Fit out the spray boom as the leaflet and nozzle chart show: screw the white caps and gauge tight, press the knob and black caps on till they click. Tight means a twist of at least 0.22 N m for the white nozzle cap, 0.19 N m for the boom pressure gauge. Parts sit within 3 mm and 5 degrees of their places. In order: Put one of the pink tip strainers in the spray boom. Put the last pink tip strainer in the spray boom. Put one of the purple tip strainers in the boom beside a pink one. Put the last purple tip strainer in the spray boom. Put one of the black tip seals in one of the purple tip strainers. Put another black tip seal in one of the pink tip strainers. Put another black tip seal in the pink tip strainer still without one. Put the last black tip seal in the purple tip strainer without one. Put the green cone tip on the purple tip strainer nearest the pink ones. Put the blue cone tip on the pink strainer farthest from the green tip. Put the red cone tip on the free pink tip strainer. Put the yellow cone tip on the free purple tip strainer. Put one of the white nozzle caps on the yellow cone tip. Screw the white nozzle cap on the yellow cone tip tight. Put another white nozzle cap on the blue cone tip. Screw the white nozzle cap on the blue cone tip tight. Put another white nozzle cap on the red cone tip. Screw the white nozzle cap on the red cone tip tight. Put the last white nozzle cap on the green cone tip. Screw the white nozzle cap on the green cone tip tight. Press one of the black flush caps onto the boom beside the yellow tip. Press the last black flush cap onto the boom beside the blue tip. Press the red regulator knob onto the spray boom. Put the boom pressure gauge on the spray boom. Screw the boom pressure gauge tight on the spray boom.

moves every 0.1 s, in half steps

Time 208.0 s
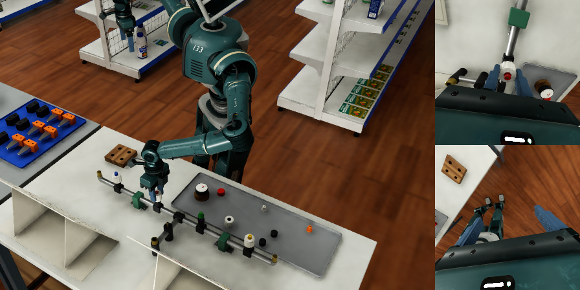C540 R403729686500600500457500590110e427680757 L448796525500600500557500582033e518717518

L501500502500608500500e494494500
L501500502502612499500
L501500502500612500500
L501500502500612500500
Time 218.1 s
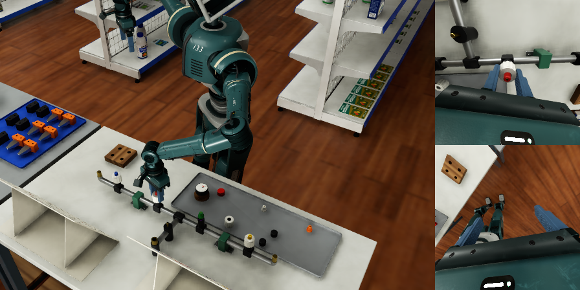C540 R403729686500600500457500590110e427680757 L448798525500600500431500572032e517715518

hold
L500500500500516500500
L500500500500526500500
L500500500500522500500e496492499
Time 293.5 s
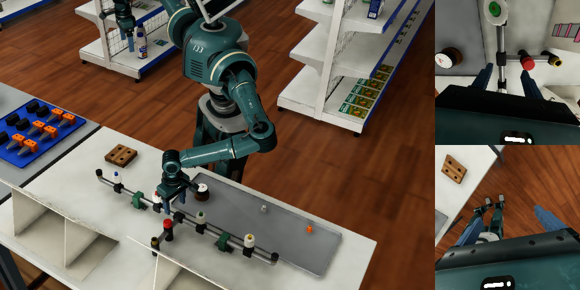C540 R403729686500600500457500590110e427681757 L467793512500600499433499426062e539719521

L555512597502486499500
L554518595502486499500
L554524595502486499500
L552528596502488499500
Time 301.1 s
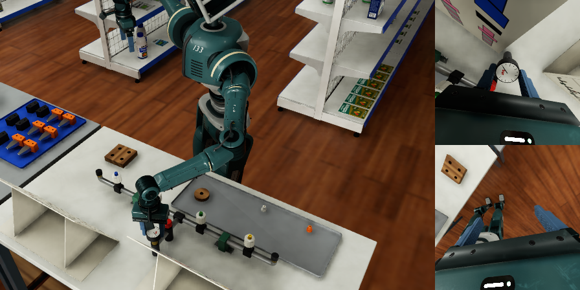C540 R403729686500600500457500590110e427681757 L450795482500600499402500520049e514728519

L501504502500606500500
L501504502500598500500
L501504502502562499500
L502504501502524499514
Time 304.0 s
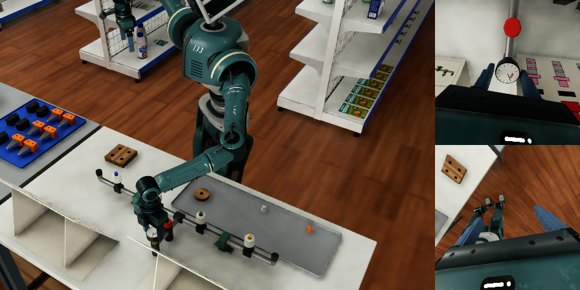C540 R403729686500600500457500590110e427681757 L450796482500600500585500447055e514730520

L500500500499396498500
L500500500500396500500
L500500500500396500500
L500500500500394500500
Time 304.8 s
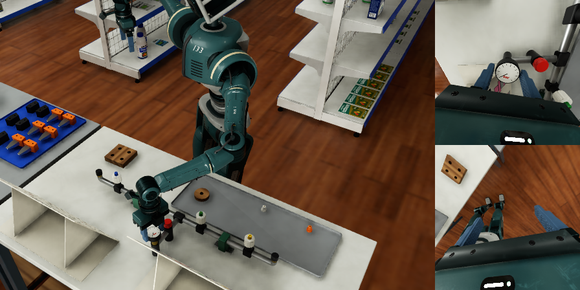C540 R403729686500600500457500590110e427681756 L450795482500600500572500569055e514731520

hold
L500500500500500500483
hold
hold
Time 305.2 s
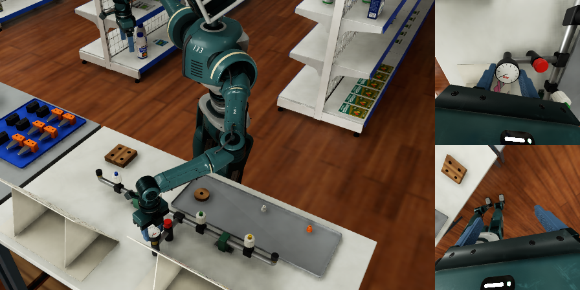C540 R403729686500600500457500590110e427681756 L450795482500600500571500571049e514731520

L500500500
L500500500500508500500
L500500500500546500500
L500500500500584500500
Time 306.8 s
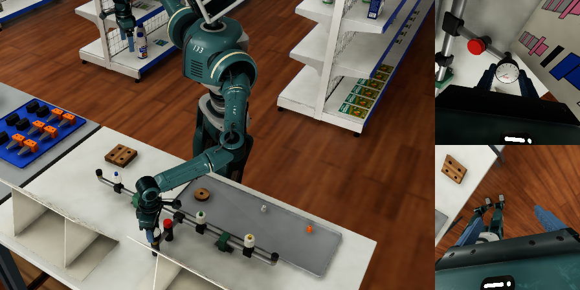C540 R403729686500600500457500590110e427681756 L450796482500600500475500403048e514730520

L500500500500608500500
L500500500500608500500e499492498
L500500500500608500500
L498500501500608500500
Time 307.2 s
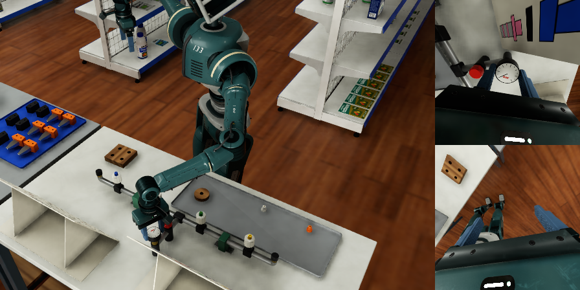C540 R403729686500600500457500590110e427681756 L450796482500600499413500451048e514729519

L498500501502608499500
L500500500502608499500
L501500502500608500500
L501500502500608500500
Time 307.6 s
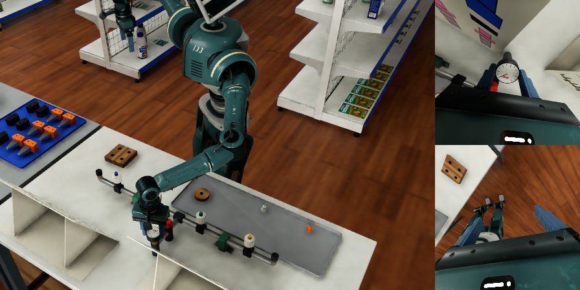C540 R403729686500600500457500590110e427681757 L450796482500600499404500528048e514728519

L500500500502606499500
L500500500502600499500
L500500500500564500500
L500500500500522500514
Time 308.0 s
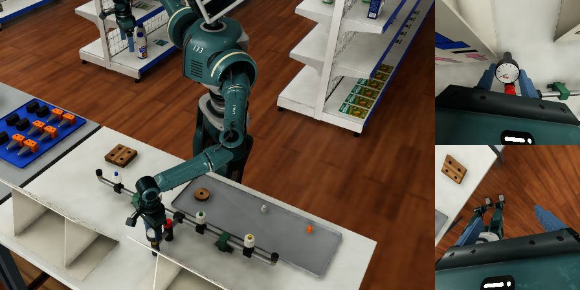C540 R403729686500600500457500590110e427681757 L450796482500600499435501576048e514728519

L500500500500502500507
L500500500500500500500
hold
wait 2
L500500500500456500500
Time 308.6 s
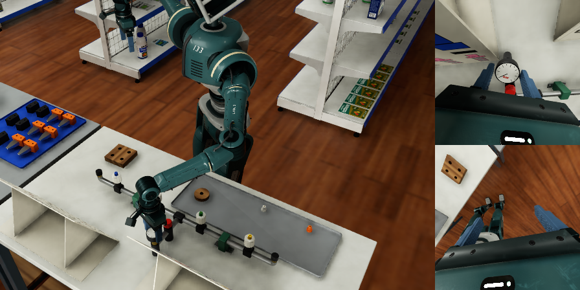C540 R403729686500600500457500590110e427681757 L450796482500600499435500576055e514728519

L500500500500412500500
L500500500500394500500
L501500502500392500500
L501502502500392500500
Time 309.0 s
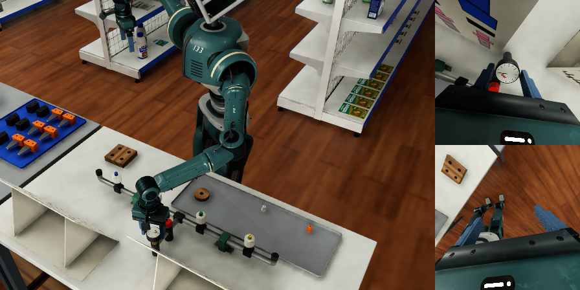C540 R403729686500600500457500590110e427681757 L450796482500600499401500515055e514729519

L500502500500392500500
L500500500500392500500
L500500500500392500500
L500500500500394500500e499494498
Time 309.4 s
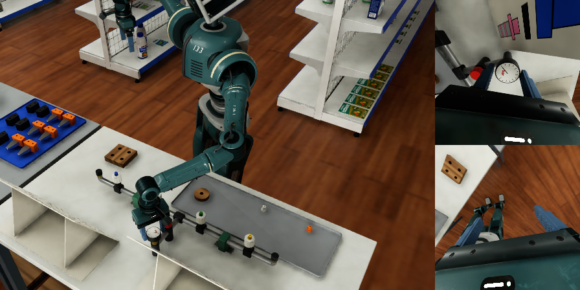C540 R403729686500600500457500590110e427681756 L450796482500600500420500440055e514729520

L500500500500392500500
L500498500500392500500
L500500500500392500500
L500500500500394500500
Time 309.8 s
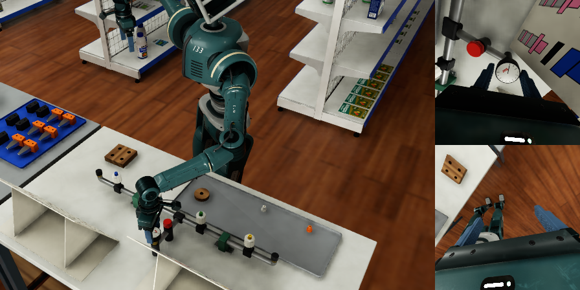C540 R403729686500600500457500590110e427681756 L450796482500600500488500401055e514729519

L500500500500394500500
L500500500500392500500
L500500500500392500500
L500500500500392500500
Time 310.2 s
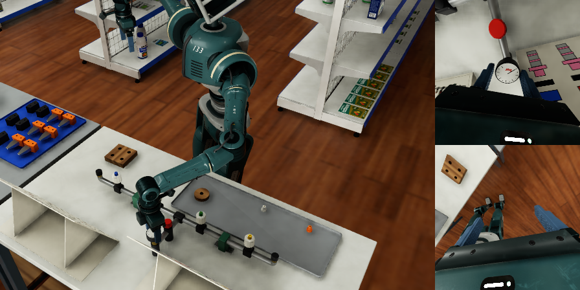C540 R403729686500600500457500590110e427681756 L450796482500600500562500422055e514730520

L500500500500394500500
L500500500500392500500
L500500500499392498500
L500500500499394498500
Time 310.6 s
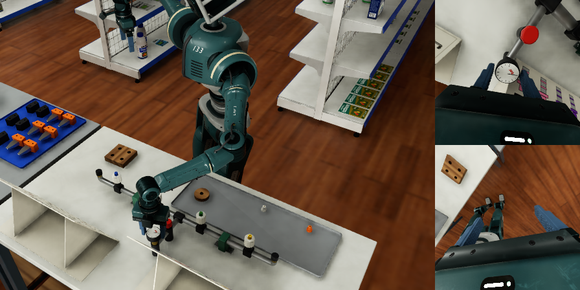C540 R403729686500600500457500590110e427681756 L450796482500600500599500490055e514730520

L500500500500392500500
L500500500500392500500
L500500500500400500500
L500500500500438500500
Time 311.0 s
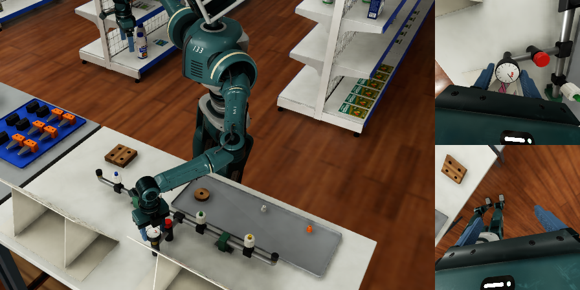C540 R403729686500600500457500590110e427681756 L450796482500600500578500563055e514731520

L500500500500476500500
hold
L500502500500500500483
hold
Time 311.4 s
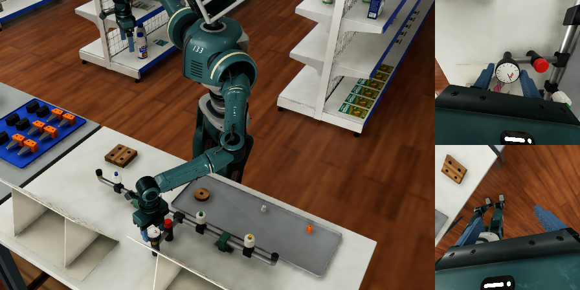C540 R403729686500600500457500590110e427681756 L450796482500600500571500571055e514731520

hold
hold
L500500500500508500500
L500500500500546500500
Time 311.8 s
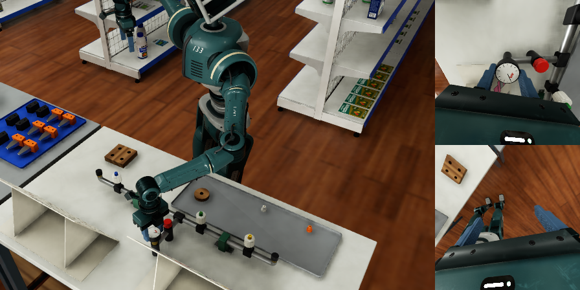C540 R403729686500600500457500590110e427681756 L450796482500600500572500569048e514731520

L500500500500584500500
L500500500500604500500
L500500500500608500500
L500500500500608500500
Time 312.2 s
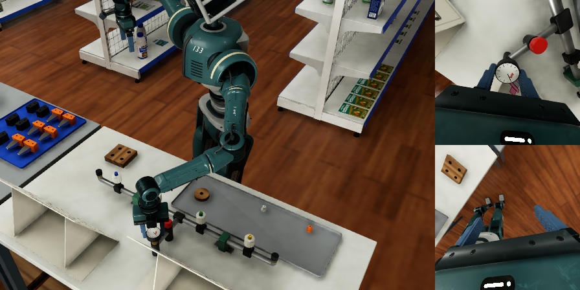C540 R403729686500600500457500590110e427681756 L450796482500600500600500506048e514731520

L500500500500606500500
L500500500500606500500
L500500500500608500500
L500500500500608500500
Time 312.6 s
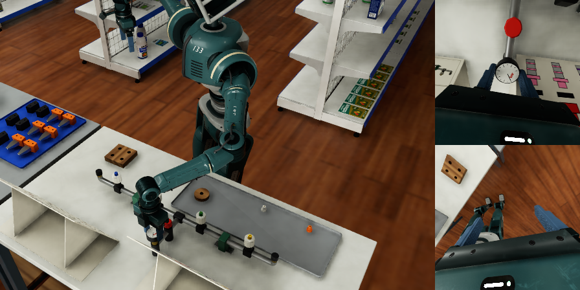C540 R403729686500600500457500590110e427681756 L450796482500600500574500433048e514730520

L500500500500608500500
L500500500500608500500
L500500500500608500500
L500500500500608500500
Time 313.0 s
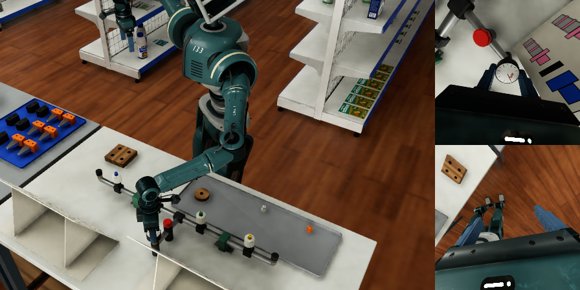C540 R403729686500600500457500590110e427681756 L450796482500600499504499400048e514730520

L500500500500608500500e499490498
L500500500500608500500
L500500500500608500500
L500500500500608500500
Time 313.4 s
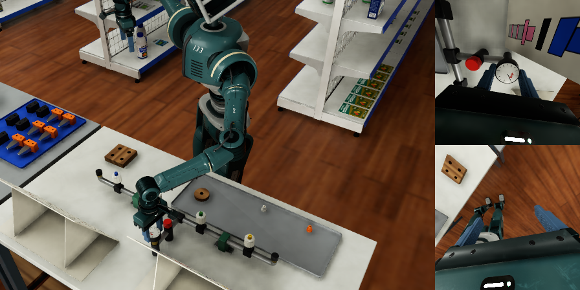C540 R403729686500600500457500590110e427681757 L450796482500600499439500421048e514729519

L500500500500608500500
L500500500500606500500
L500500500502608499500
L500500500502608499500
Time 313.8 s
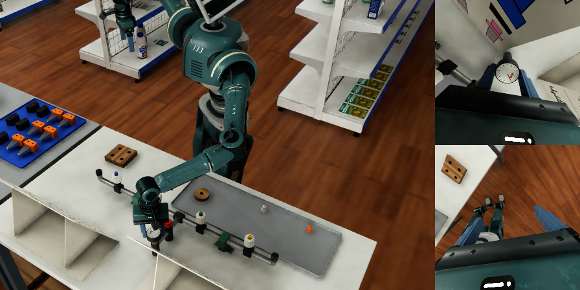C540 R403729686500600500457500590110e427681757 L450796482500600499401500488048e514728519

L500500500500608500500
L500500500500608500500
L500500500500600500500
L500500500500564500500
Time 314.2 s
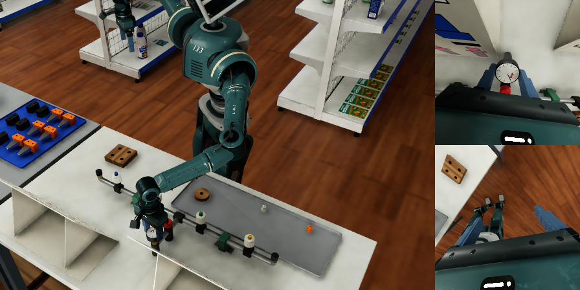C540 R403729686500600500457500590110e427681757 L450796482500600499428500569048e514728519

L500500500500524500514
L500500500500504500507
hold
hold
hold
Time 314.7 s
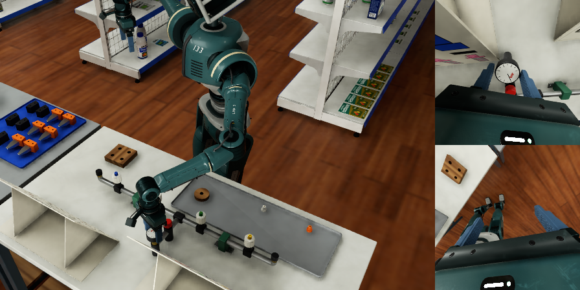C540 R403729686500600500457500590110e427681757 L450796482500600500435500576055e514728519

hold
L500500500500456500500
L500500500500412500500
L500500500500394500500
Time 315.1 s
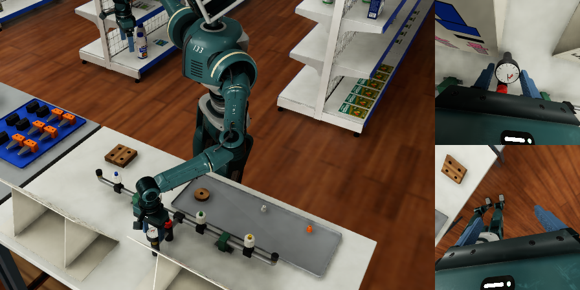C540 R403729686500600500457500590110e427681757 L450796482500600500415500552055e514728519

L500500500500392500500
L501500502500392500500
L501500502500394500500
L500500500500392500500
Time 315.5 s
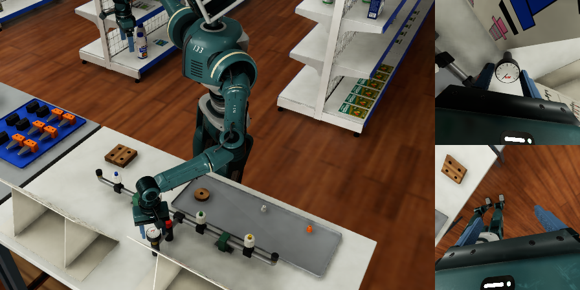C540 R403729686500600500457500590110e427681757 L450796482500600499406500467055e514729519

L500500500500392500500
L500500500500392500500
L500500500500392500500
L500500500500392500500e498496499
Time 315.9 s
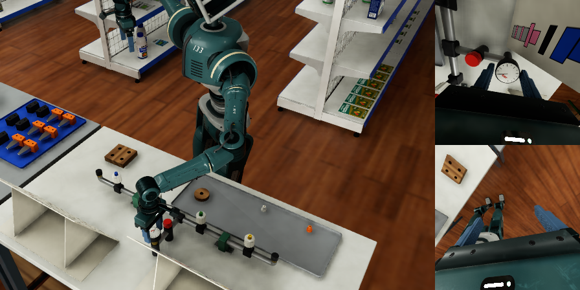C540 R403729686500600500457500590110e427681757 L450796482500600500459500409055e514730520

L500500500500394500500
L499500498500392500500
L500500500500392500500
L500500500500394500500
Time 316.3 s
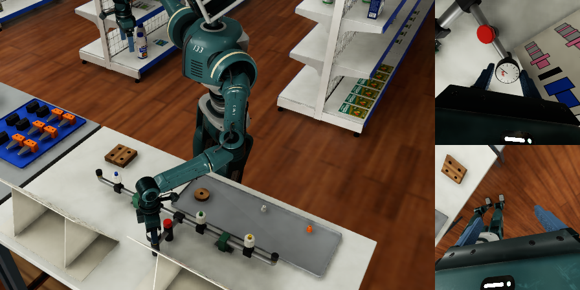C540 R403729686500600500457500590110e427681757 L450796482500600500536500407055e514729520

L500500500500392500500
L500500500500392500500
L500500500500392500500
L500500500500392500500
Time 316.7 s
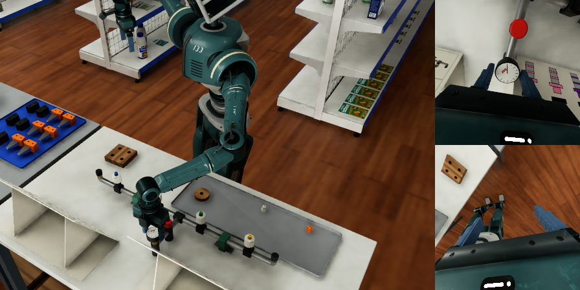C540 R403729686500600500457500590110e427681757 L450796482500600500592500461055e514730520

L501500502500394500500
L499500502500392500500
L500500500500392500500
L500500500502392499500
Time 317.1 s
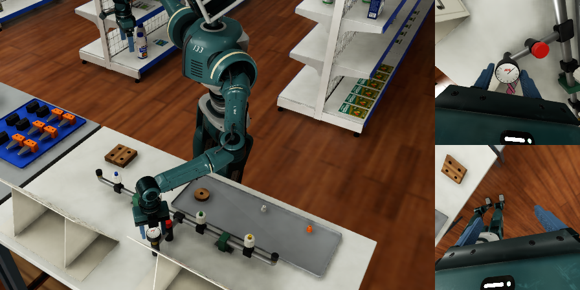C540 R403729686500600500457500590110e427681757 L450796482500600500592500538055e514731520

L500500500502400499500
L500500500499438498500
L500500500499476498500
L500500500500496500500
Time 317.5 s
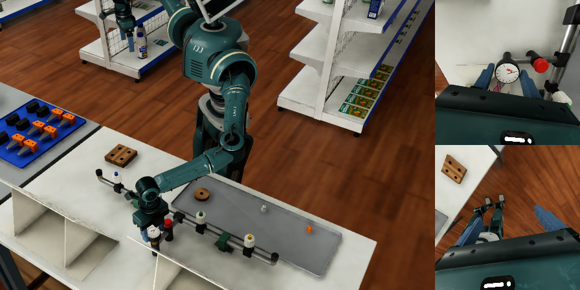C540 R403729686500600500457500590110e427681757 L450796482500600500571500570055e514731520

L500500500500500500483
hold
hold
hold
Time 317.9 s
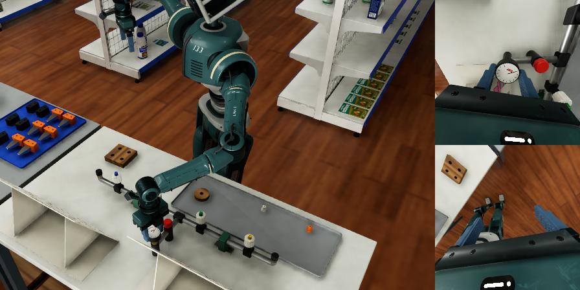C540 R403729686500600500457500590110e427681757 L450796482500600500571500570048e514731520

L500500500500508500500
L500500500500546500500
L500500500500584500500
L500500500500604500500
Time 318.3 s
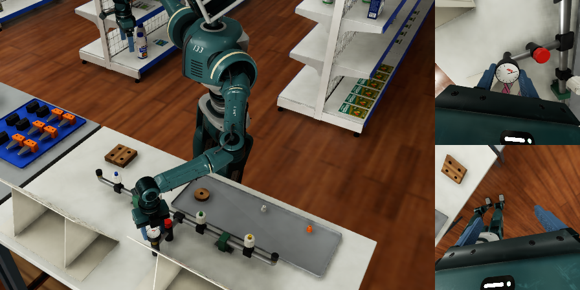C540 R403729686500600500457500590110e427681757 L450796482500600500590500544048e514731520

L500500500501608502500
L500500500501608502500
L500500500500608500500
L500500500500608500500
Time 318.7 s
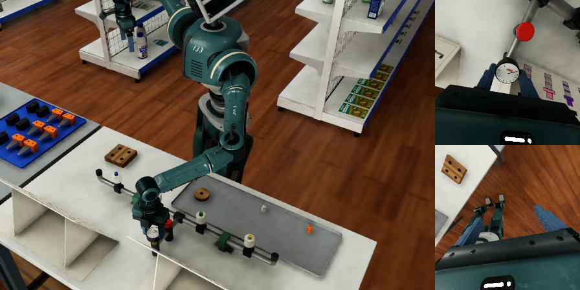C540 R403729686500600500457500590110e427681757 L450796482500600499591499458048e514731520

L500500500501608502500
L500500500500608500500
L500500500500608500500
L500500500502608499500
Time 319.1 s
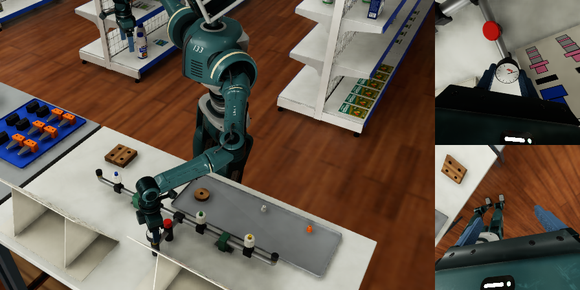C540 R403729686500600500457500590110e427681757 L450796482500600499533499406048e514730520

L500500500502608499500e498490499
L500500500500608500500
L500500500500608500500
L500500500502606499500
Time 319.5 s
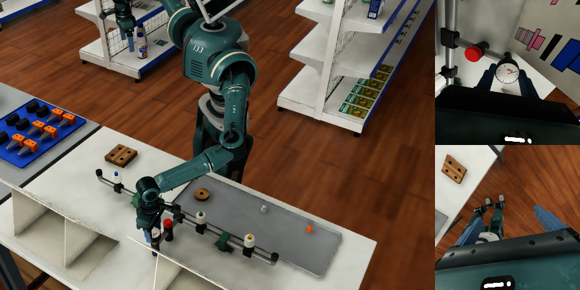C540 R403729686500600500457500590110e427681757 L450796482500600499455499411048e514729520

L500500500502606499500
L500500500502608499500
L500500500502608499500
L500500500502608499500
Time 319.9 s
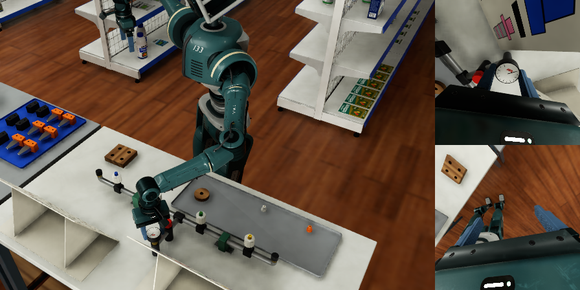C540 R403729686500600500457500590110e427681757 L450796482500600499405500469048e514729519

L500500500502608499500
L500500500500608500500
L500500500500608500500
L500500500500608500500
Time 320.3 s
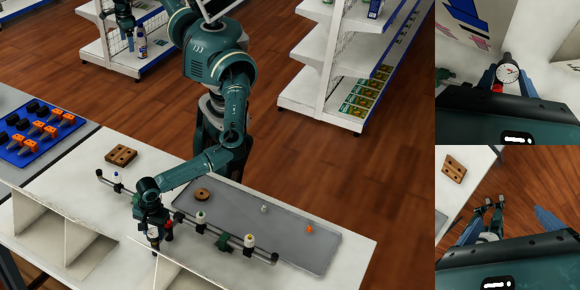C540 R403729686500600500457500590110e427681757 L450796482500600500411500546048e514728519

L500500500500600500500
L500500500500564500500
L500500500500524500515
L500500500500504500507
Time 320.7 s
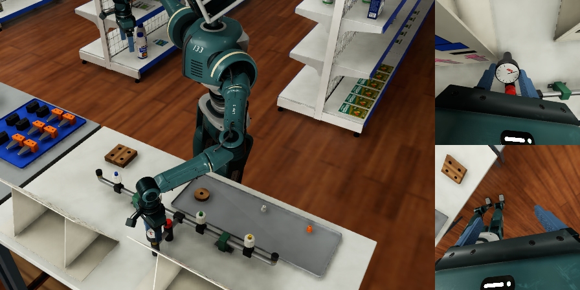C540 R403729686500600500457500590110e427681757 L450796482500600500435500576048e514728519

hold
hold
hold
hold
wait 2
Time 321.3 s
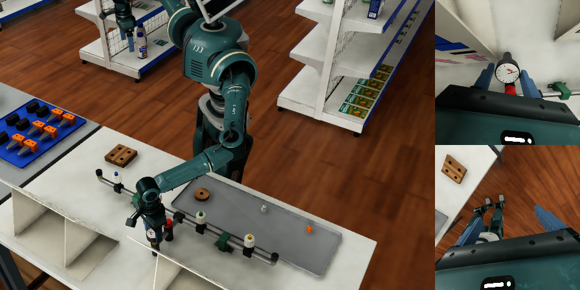C540 R403729686500600500457500590110e427681757 L450796482500600500435500576055e514728519

L500500500500456500500
L500500500500412500500
L501500502500394500500
L501500502500392500500
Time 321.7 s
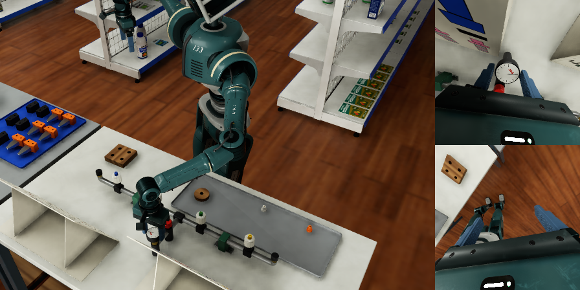C540 R403729686500600500457500590110e427681757 L450796482500600499406500534055e514729519

L500500500500392500500
L500500500502392499500
L500500500502392499500
L500500500500394500500
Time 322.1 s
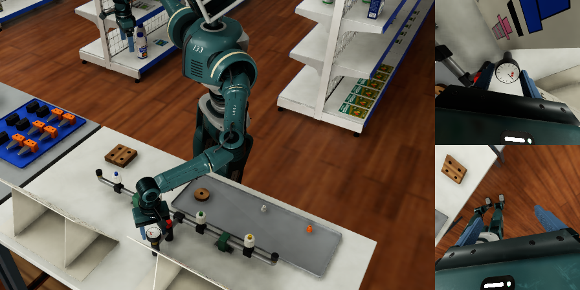C540 R403729686500600500457500590110e427681757 L450796482500600500410500457055e514729520

L500500500500394500500
L500500500500392500500
L500500500499392498500e498496499
L500500500499394498500
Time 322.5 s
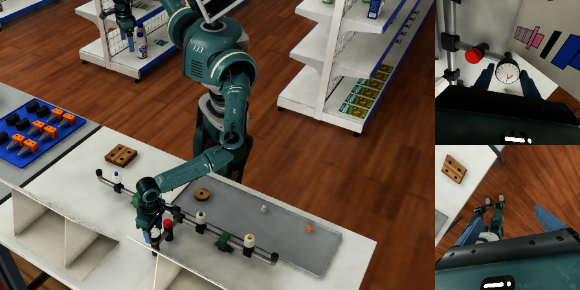C540 R403729686500600500457500590110e427681757 L450796482500600500468500405055e514729520

L500500500500392500500
L500502500500392500500
L500500500500392500500
L500500500500392500500
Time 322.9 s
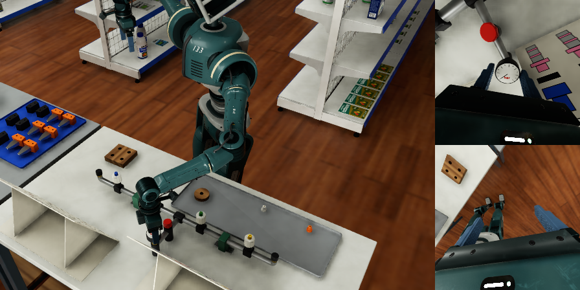C540 R403729686500600500457500590110e427681757 L450796482500600500545500411055e514730520

L500500500500392500500
L500500500500394500500
L500500500499392498500
L500500500499392498500
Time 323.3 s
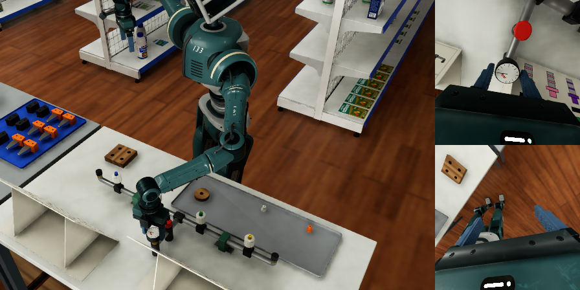C540 R403729686500600500457500590110e427681756 L450796482500600500595500470055e514730520

L498500501500392500500
L498500501500392500500
L500500500500392500500
L500500500500400500500
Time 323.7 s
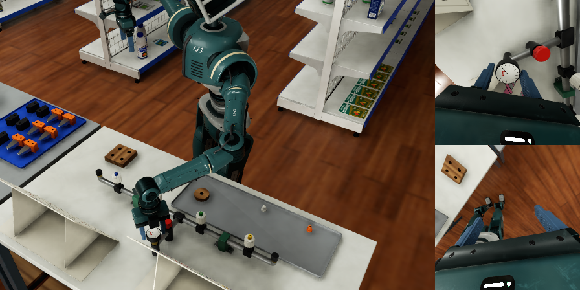C540 R403729686500600500457500590110e427681757 L450796482500600500588500547055e514731520

L502500499500436500500
L500500500
hold
L500500500500500500483
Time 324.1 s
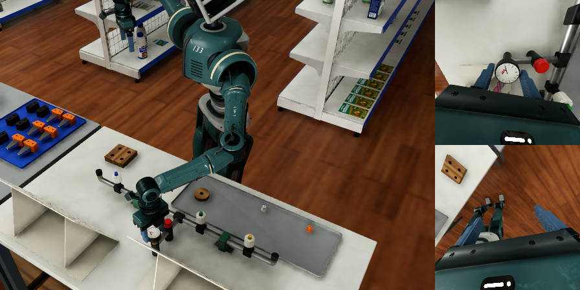C540 R403729686500600500457500590110e427681757 L450796482500600500571500570055e514731520

hold
L500500500
hold
L500500500500508500500
